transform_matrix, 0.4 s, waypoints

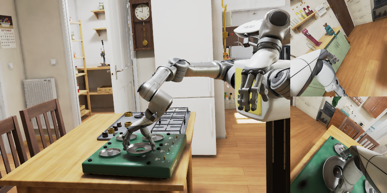R 718 110 96, 0 -3 -100, 80 -60 2, 104, tips 9 -12 131, 25 115 134, 7 115 133, -11 114 131. L 472 571 352, 0 -1 -100, -85 -53 1, 104, tips 9 10 133, 25 -112 135, 6 -113 135, -11 -113 131. Base. Camera 960 1299 539, -23 -96 -18, -97 25 -8
right matrix: 0.602 0.798 -0.001 0.718 0.798 -0.602 -0.028 0.110 -0.023 0.016 -1.000 0.096; gripper: 0.104; thumb: 0.009 -0.012 0.131; index: 0.025 0.115 0.134; middle: 0.007 0.115 0.133; ring: -0.011 0.114 0.131
left matrix: 0.526 -0.850 -0.002 0.472 -0.850 -0.526 -0.007 0.571 0.005 0.005 -1.000 0.352; gripper: 0.104; thumb: 0.009 0.010 0.133; index: 0.025 -0.112 0.135; middle: 0.006 -0.113 0.135; ring: -0.011 -0.113 0.131
base: 0.000 0.000 0.000

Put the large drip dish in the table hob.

right matrix: 0.602 0.798 -0.003 0.718 0.798 -0.602 -0.031 0.110 -0.027 0.016 -1.000 0.085; gripper: 0.095; thumb: 0.005 0.004 0.133; index: 0.024 0.101 0.137; middle: 0.006 0.109 0.134; ring: -0.010 0.113 0.131
left matrix: 0.526 -0.850 -0.002 0.472 -0.850 -0.526 -0.005 0.571 0.003 0.005 -1.000 0.351
